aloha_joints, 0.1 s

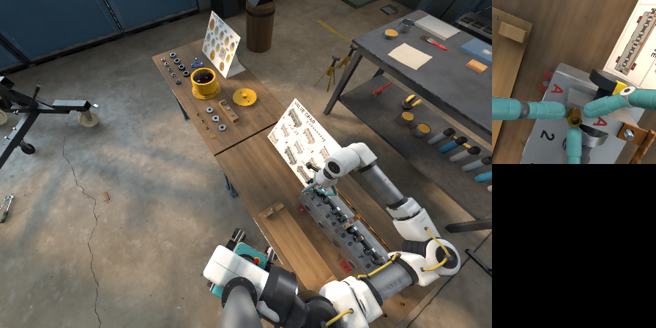R joints 95 45 -82 105 -87 98 -81, 484 -131 171, 0 0 -100, 78 -62 0, 20, tips 0 -16 168, 15 9 168, -15 8 168. Torso joints 311. Base. Camera 91 21 1016, 39 21 -90, 46 -89 -1
[1.659, 0.780, -1.430, 1.826, -1.518, 1.717, -1.420, 0.12, 0.000, -0.016, 0.168, 0.015, 0.009, 0.168, -0.015, 0.008, 0.168, 0.311, 0.000, 0.000, 0.000]

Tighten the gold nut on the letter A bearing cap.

[1.651, 0.781, -1.423, 1.830, -1.526, 1.715, -2.072, 0.12, 0.000, -0.016, 0.167, 0.015, 0.009, 0.168, -0.014, 0.008, 0.168, 0.313, 0.000, 0.000, 0.000]
